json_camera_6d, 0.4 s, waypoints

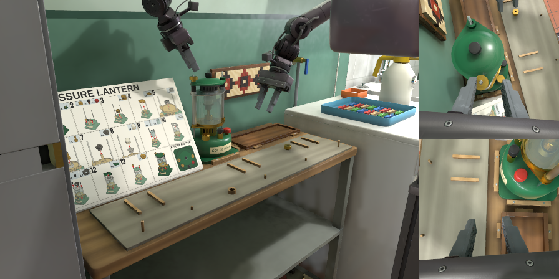R 184 -109 1135, -37 93 1, -72 -29 62, 36. L -52 -224 1017, 42 71 56, 39 41 -82, 35. Base. Camera 433, 0 -94 -33
{"right": {"position": [0.184, -0.109, 1.135], "rotation": [-0.583, -0.226, -0.781, -0.723, -0.294, 0.625], "gripper": 0.036}, "left": {"position": [-0.052, -0.224, 1.017], "rotation": [0.817, -0.568, 0.105, 0.392, 0.411, -0.823], "gripper": 0.035}, "base": [0.000, 0.000, 0.000]}

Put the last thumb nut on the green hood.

{"right": {"position": [0.255, -0.032, 1.160], "rotation": [-0.511, 0.088, -0.855, -0.852, -0.188, 0.489], "gripper": 0.039}, "left": {"position": [-0.057, -0.226, 0.998], "rotation": [0.437, -0.891, 0.121, 0.731, 0.273, -0.626], "gripper": 0.000}, "base": [0.000, 0.000, 0.000]}
